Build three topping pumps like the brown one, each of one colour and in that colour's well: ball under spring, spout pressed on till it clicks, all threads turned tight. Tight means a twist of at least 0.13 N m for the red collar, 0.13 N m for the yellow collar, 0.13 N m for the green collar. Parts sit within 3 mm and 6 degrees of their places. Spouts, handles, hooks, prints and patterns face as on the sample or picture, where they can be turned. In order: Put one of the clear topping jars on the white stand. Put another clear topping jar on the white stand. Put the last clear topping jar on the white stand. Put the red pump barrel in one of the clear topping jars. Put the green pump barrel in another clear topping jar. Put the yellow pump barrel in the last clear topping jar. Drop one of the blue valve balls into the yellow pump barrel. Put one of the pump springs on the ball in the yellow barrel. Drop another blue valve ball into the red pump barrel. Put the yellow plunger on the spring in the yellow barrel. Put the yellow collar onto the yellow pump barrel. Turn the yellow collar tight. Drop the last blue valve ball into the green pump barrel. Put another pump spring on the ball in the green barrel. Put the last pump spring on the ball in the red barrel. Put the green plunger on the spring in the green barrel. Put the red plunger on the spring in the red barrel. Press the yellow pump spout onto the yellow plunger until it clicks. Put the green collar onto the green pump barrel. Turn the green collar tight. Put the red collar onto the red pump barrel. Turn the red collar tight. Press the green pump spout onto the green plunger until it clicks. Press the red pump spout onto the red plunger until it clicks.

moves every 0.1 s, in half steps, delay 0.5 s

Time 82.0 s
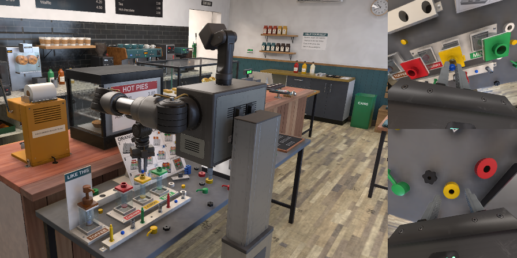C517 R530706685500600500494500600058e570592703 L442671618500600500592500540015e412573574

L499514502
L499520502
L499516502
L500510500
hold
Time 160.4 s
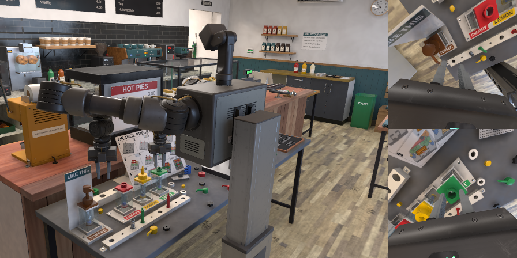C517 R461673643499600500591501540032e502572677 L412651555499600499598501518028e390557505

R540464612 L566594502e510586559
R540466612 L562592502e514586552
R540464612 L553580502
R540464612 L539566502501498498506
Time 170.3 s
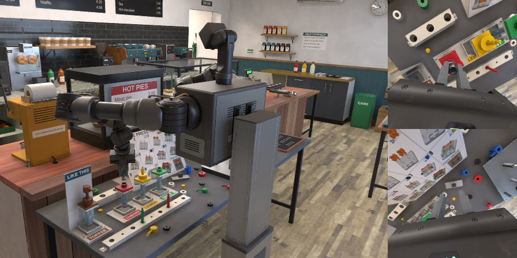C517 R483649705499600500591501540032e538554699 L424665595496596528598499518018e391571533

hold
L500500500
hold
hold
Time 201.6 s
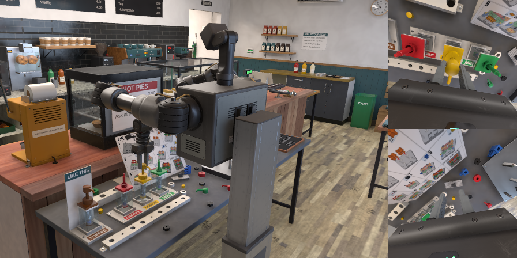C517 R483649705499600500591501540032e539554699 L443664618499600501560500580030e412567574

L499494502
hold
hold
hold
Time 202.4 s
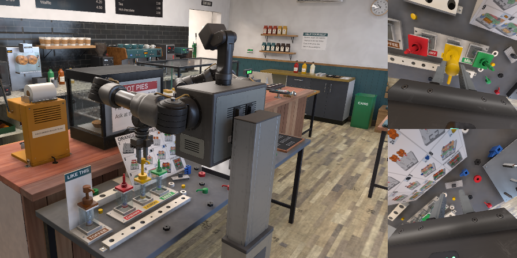C517 R482650706499600499591501540032e539554699 L442658618500600500560500580030e411562573

L500508500
L500518500
L500528500
L500532500
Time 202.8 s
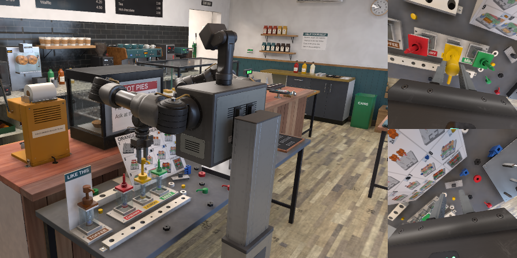C517 R483649705499600500591501540032e539554699 L442658618500600501560500580030e411562573

L500526500
L500518500500500500516
hold
L501504498
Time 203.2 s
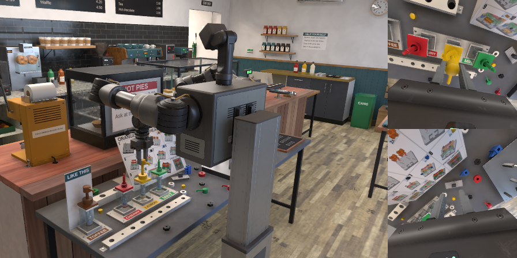C517 R483649705499600500591501540032e539554699 L442660618500600501560500580030e411563573

hold
hold
hold
hold
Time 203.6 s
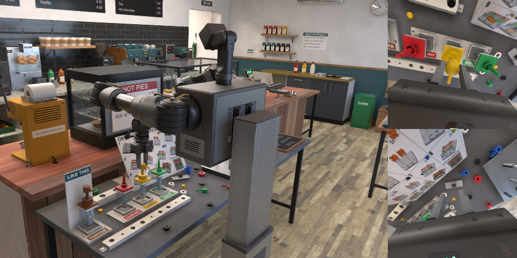C517 R483649705499600500591501540032e539554699 L442664618500600500560500580040e411567573

hold
hold
hold
hold
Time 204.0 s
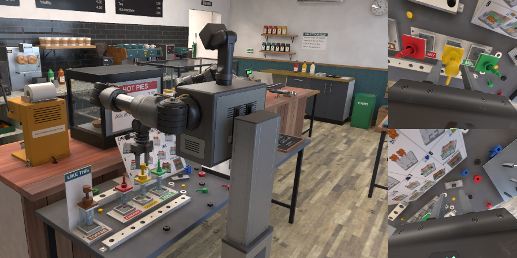C517 R483649705499600500591501540032e539554699 L442665618500600500560500580046e411568573

hold
L504500497504500502500
L506500496504500504482
L506498496
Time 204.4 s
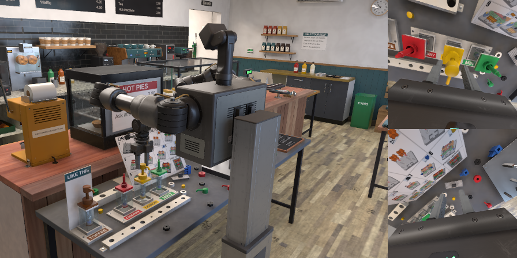C517 R483649705499600500591501540032e539554699 L442665618500600500560500580046e411568573

hold
hold
L500500500500498500500
L499496502500492500500e500494500
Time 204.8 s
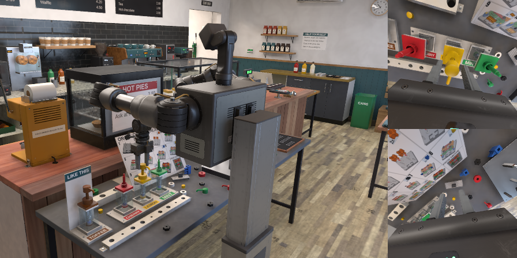C517 R483649705499600499591501540032e539554699 L442665618499600502560499580046e411568573

L497494501500486500500e500494500
L497498501
L500504500500494500516
hold
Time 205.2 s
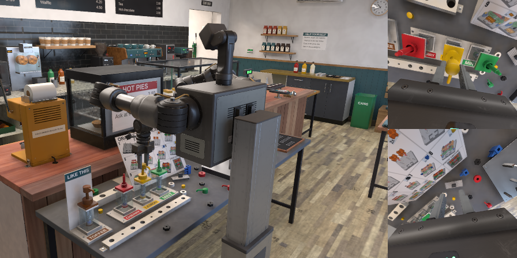C517 R483649705499600500591501540032e539554699 L443665618498600502560499580031e411567573

hold
hold
hold
hold
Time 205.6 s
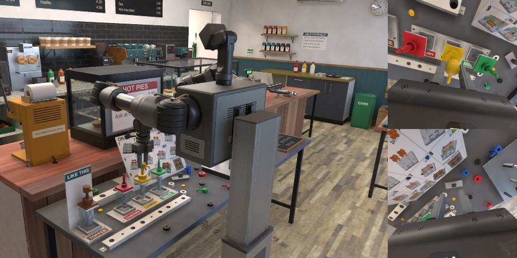C517 R483649705499600500591501540032e539554699 L443664618498600502555499584031e411567573

hold
hold
hold
hold
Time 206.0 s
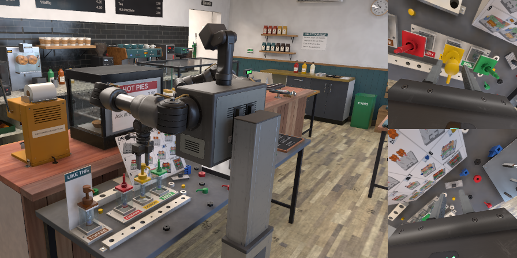C517 R483649705499600499591501540032e539554699 L443665618498600502554499584047e411567574

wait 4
L500492500
L500482500
L500466500
L501458498
L500460500
L501472498
L500486500
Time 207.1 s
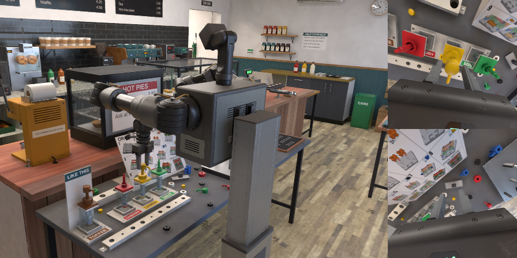C517 R483649705499600500591501540032e539554699 L443664618498600502554499584047e411567574

hold
hold
hold
hold
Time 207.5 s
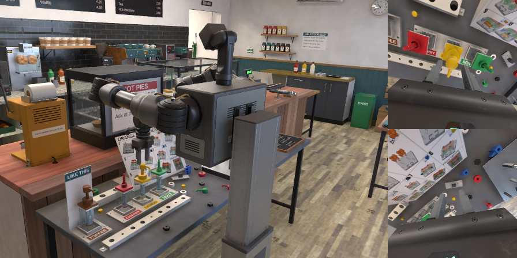C517 R483649705499600500591501540032e539554699 L443657618498600502554499584047e411562573

B501500496
B505500484
B510500466
R503502504 B515499450
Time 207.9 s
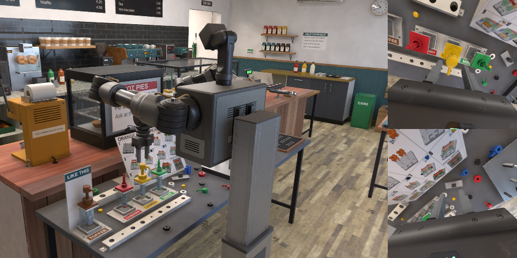C517 R483649705499600500591501540032e539554699 L443656618498600502554499584047e411561572

R505504507 L503500508 B518499438
R505504507500502500500 L504500509500502500500 B520499433
B520499433
B519499436
R500496496 B516499447
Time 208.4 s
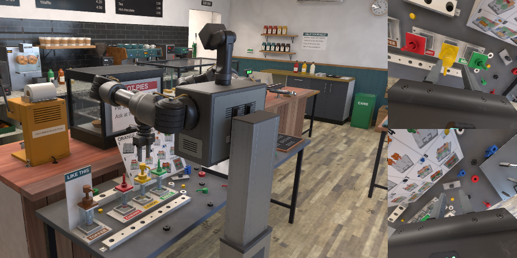C517 R488649708499600500593501536032e544554700 L444656622498600503558499581047e411561579

L498500495 B512499460
R499498497 B507500478
R496498498
R493498496500498500500 L496498494500498500500
